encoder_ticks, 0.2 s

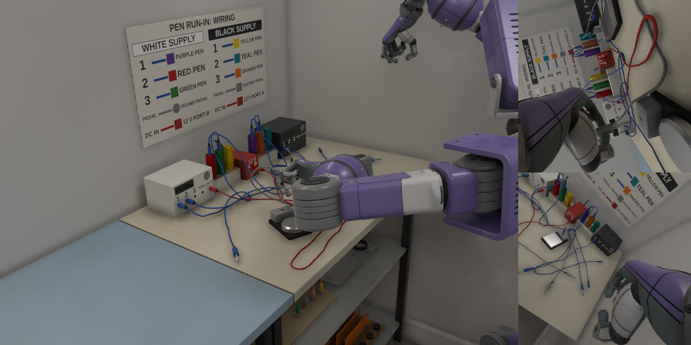R joints 162 18 -92 49 97 -103 7, 599 -147 1158, -22 -27 -94, 90 30 -30, 13, tips 17 27 106, 18 67 107, 6 43 74, -10 40 66. L joints 119 65 -97 129 3 -95 27, 556 349 902, 33 88 -35, -94 31 -10, 1, tips 18 -35 105, 18 -57 108, 6 -45 62, -10 -44 55. Torso joints 274. Base. Camera -411 999 1456, 78 -48 -40, -54 -84 -5
3895,2254,1004,2602,3157,881,2130,13,17,27,106,18,67,107,6,43,74,-10,40,66,3404,2786,945,3521,2086,966,2352,1,18,-35,105,18,-57,108,6,-45,62,-10,-44,55,274,0,0,2048

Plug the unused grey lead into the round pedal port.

3895,2254,1004,2601,3156,881,2129,13,17,27,106,18,66,107,6,43,74,-10,40,66,3394,2784,942,3510,2076,976,2361,0,19,-43,102,21,-48,103,6,-45,61,-11,-44,55,274,0,0,2048
